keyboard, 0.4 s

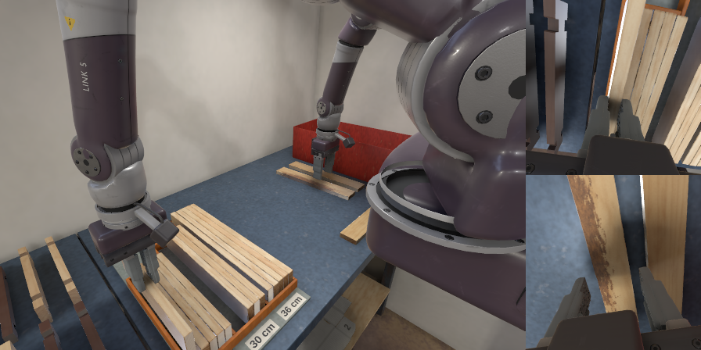R 199 400 824, -1 100 0, 68 0 73, 58. L -200 345 321, -1 100 1, 71 0 71, 13. Base. Camera 456, -1 44 90, 100 2 0

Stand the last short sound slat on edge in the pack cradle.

R> a3 f12 w1 L> d1 f9 w2 x13
